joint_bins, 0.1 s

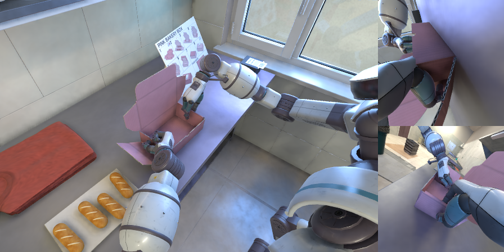R joints 83 25 -36 93 88 -87 -51, 734 -15 46, 0 20 -98, -14 97 20, 3, tips 22 43 151, 24 76 153, 9 57 75. L joints 73 65 -56 127 12 -36 -20, 741 218 40, 89 22 -40, -22 98 5, 0, tips 24 -45 133, 28 -64 135, 9 -56 78. Torso joints 289. Camera 237 505 738, 47 -49 -73, -69 -72 4

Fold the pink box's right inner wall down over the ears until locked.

129 128 128 129 127 127 129 3 128 128 128 128 128 128 128 128 128 129 128 127 128 130 127 127 0 128 129 128 128 128 128 128 128 128 128
